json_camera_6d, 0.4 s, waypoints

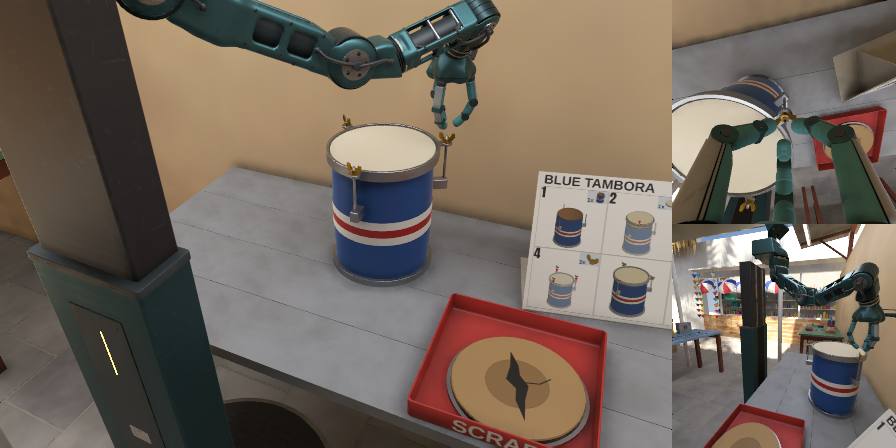R 242 -227 1180, 4 83 55, 39 50 -78, 21, tips 0 -19 153, 16 10 152, -16 9 152. Base. Camera 831, -4 -83 -55
{"arm": {"position": [0.242, -0.227, 1.180], "rotation": [0.921, -0.246, 0.301, 0.387, 0.495, -0.778], "gripper": 0.021, "thumb": [0.000, -0.019, 0.153], "index": [0.016, 0.010, 0.152], "middle": [-0.016, 0.009, 0.152]}, "base": [0.000, 0.000, 0.000]}

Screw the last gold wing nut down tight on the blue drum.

{"arm": {"position": [0.239, -0.206, 1.202], "rotation": [0.844, -0.323, 0.428, 0.534, 0.452, -0.714], "gripper": 0.016, "thumb": [0.000, -0.015, 0.151], "index": [0.013, 0.008, 0.150], "middle": [-0.012, 0.007, 0.150]}, "base": [0.000, 0.000, 0.000]}
